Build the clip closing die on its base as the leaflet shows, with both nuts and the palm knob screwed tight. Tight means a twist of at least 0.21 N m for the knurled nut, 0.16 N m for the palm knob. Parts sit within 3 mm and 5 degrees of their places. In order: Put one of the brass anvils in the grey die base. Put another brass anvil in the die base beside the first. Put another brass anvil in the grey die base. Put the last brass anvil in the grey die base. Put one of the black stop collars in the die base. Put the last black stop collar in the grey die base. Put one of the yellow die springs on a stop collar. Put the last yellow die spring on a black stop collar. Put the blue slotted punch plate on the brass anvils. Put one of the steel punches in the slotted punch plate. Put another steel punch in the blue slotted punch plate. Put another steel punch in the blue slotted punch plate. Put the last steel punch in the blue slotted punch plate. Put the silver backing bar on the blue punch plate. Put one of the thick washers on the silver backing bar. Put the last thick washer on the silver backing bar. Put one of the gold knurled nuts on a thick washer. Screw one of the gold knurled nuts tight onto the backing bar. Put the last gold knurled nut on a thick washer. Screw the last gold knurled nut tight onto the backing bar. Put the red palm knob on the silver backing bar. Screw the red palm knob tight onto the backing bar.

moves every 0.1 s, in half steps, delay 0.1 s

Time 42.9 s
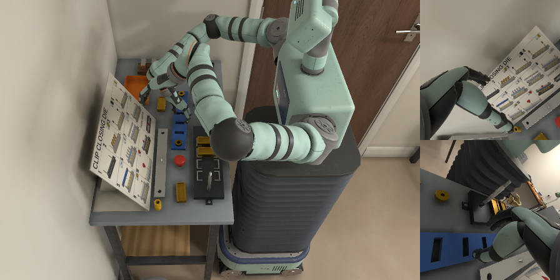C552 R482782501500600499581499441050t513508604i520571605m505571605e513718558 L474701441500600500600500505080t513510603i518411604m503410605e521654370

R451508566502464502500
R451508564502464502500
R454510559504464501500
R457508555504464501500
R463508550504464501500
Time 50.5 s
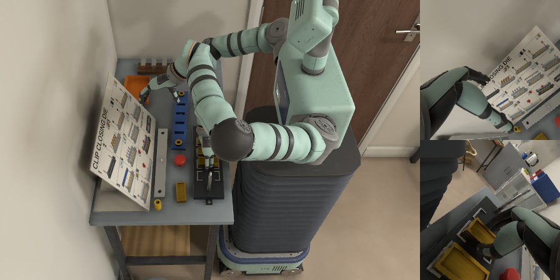C552 R513787448501600501505501400028t512518604i519559605m505559605e513733543 L474701440500600500600500505080t513510603i518411604m503410605e521654370

R502496500
hold
R502498500500500502500
R502502500
R502506502502500502500
R502508502
R502506500
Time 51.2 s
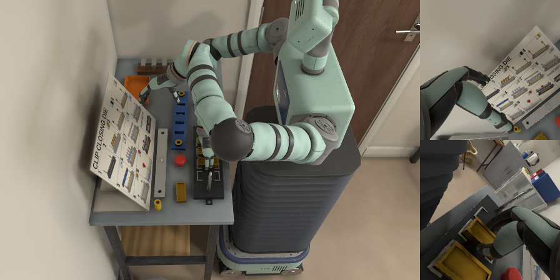C552 R513789448500600502505502400028t512518604i519559605m505559605e513734543 L474701440500600500600500505080t513510603i518411604m503410605e521654370

hold
hold
hold
R502498500t500515496i500493498m500493498
Rt499500500i500499500m500499500
Rt500499500i500501500m500501500
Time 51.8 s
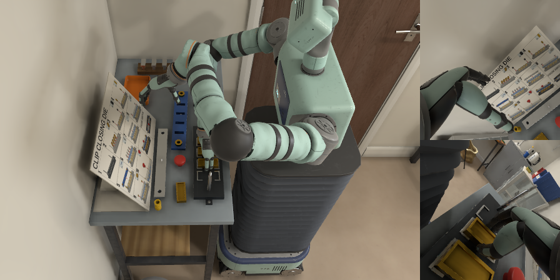C552 R513790448500600502505502400030t512517604i520559605m505559605e514735542 L474701440500600500600500505080t513510603i518411604m503410605e521654370

Rt500499500i500502500m500502500
Rt500499500i500502500m500502500
Rt500498500i500503500m500503500
Rt501495500i500505500m500505500
Rt501497500
hold
Rt500501500
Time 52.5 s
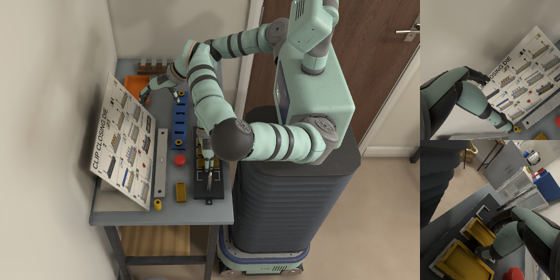C552 R513790448500600502505502400041t513512605i520566605m505566605e514735542 L474701440500600500600500505080t513510603i518411604m503410605e521654370

hold
hold
R502482502t500496500i500505500m500505500
R502466500
R502462500
R502466500
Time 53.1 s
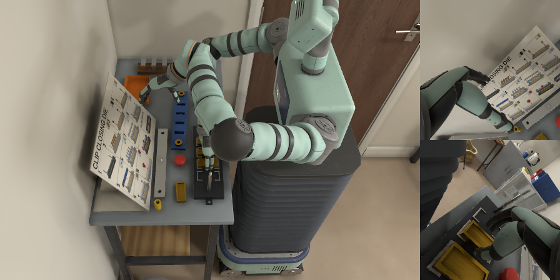C552 R513785448500600502505502400049t513509605i520570605m505570605e512732543 L474701440500600500600500505080t513510603i518411604m503410605e521654370

R502480500
hold
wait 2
R500496500
R498496500 B498500500
R494498499 B496500500
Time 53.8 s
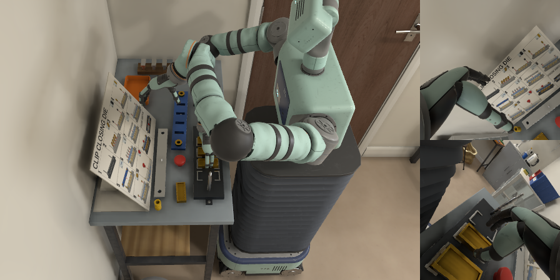C552 R513782448500600502505502400049t513509605i520571605m505571605e511730543 L474701440500600500600500505080t513510603i518411604m503410605e521654370

R492498500 B495500500
R490496500 B493500500
R486496499 B491500500
R481498497 B490500500
R479498498 B488500500
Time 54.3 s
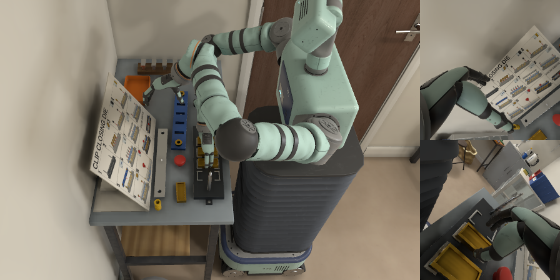C552 R513782448500600502505502400049t513509605i520571605m505571605e514729542 L478701441500600500600500505080t513510603i518411604m503410605e525654370

R475496499 B487500500
R475496499 B486500501
R471498499 B485500501
R471498499 B484500500
R471496499 B484500500
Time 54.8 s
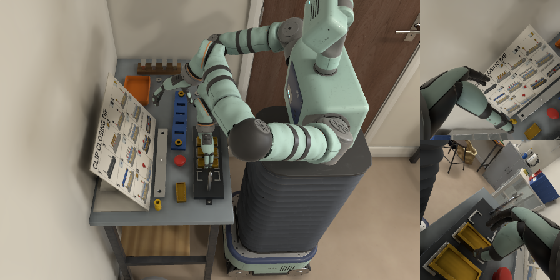C552 R512783448500600502505502400049t513509605i520571605m505571605e521727541 L485701441500600500600500505080t513510603i518411604m503410605e533654371

R469496498 B484500500
R469498498 B484500500
R469498498 B485499500
R471496499 B485499500
R474496501 B486500500
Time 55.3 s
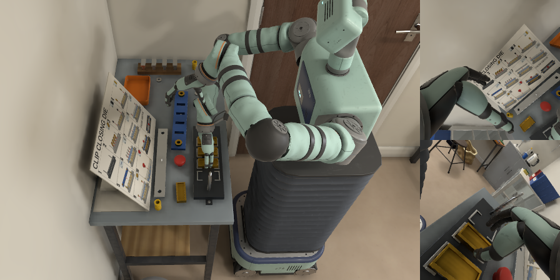C552 R512782448500600502505502400049t513509605i520571605m505571605e528726540 L494701441500600500600500505080t513510603i518411604m503410605e542654371

R475498498 B487500501
R477498496 B488500501
R479496498 B489500500
R484496499 B490500500
R488498500 B492500500
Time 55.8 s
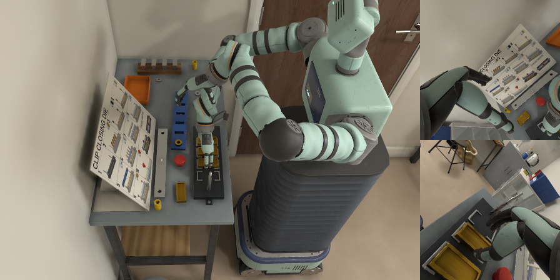C552 R512782448500600502506502400049t513509605i520571605m505571605e533725537 L501701442500600500600500505080t513510603i518411604m503410605e549654372

R490498502 B494500500
R492498501 B496500500
hold
hold
hold
